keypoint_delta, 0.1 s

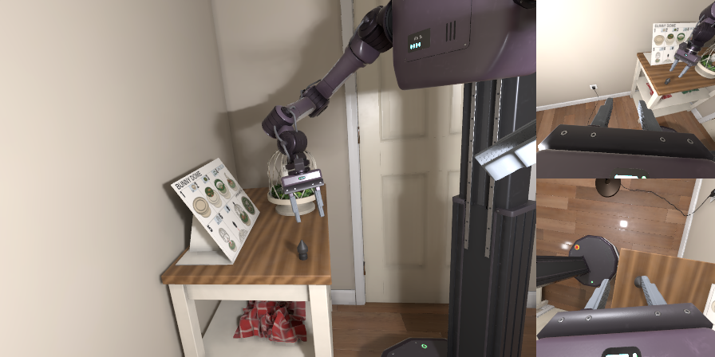R 81 303 754, 12 97 -22, -99 10 -8, 56. L 254 92 329, -73 57 37, 45 0 89, 44. Base. Camera 448, -3 24 97, 99 12 0

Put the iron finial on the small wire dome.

R493529500484510533484501529 L500500500 B500500500
